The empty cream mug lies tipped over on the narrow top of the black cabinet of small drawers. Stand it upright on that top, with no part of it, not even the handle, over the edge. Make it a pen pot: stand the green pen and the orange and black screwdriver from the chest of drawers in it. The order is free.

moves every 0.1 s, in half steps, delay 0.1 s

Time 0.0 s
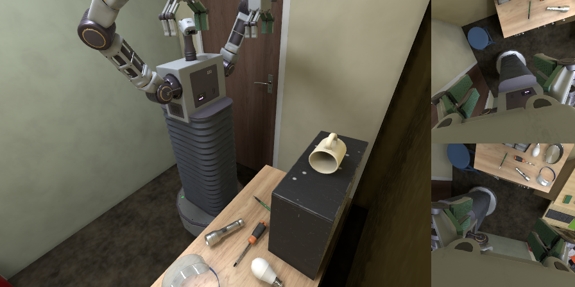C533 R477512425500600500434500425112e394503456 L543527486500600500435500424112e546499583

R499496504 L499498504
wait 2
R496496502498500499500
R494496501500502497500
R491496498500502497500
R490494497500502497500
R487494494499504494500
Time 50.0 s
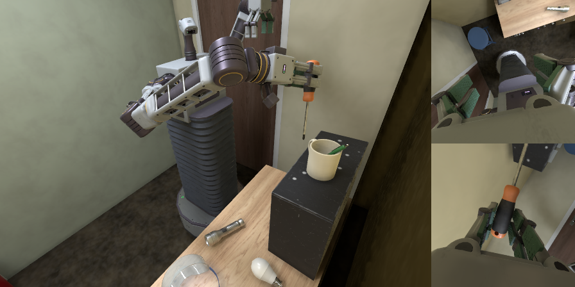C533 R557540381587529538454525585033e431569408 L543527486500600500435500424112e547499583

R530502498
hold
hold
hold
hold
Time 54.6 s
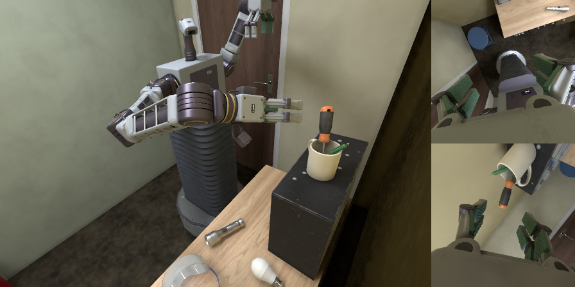C533 R535556366589531534456538581072e413577408 L543527486500600500435500424112e547499583

R487490497
hold
hold
hold
hold
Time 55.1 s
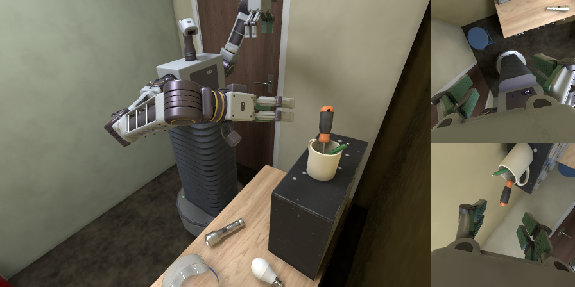C533 R531554364589532534455538581072e412577408 L543527486500600500435500424112e547499583

R498496506
R496494505
hold
hold
hold
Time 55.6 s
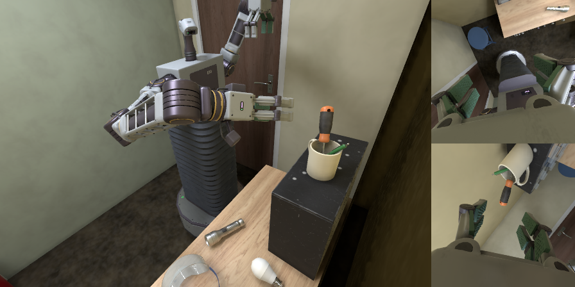C533 R530554364589532534455538581072e411577408 L543527486500600500435500424112e547499583

hold
hold
hold
hold
hold
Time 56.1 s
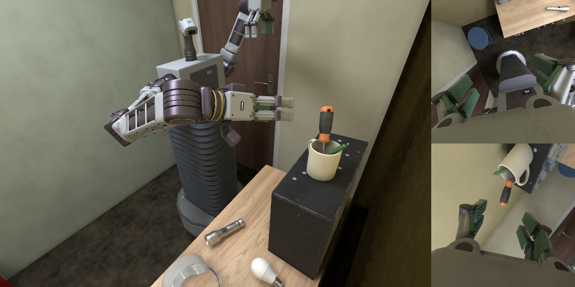C533 R530554364589532534455538581072e411577408 L543527486500600500435500424112e547499583

hold
hold
hold
hold
hold
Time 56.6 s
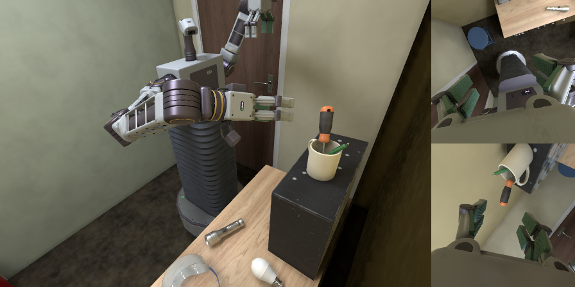C533 R530554364589532534455538581072e411577408 L543527486500600500435500424112e547499583

done
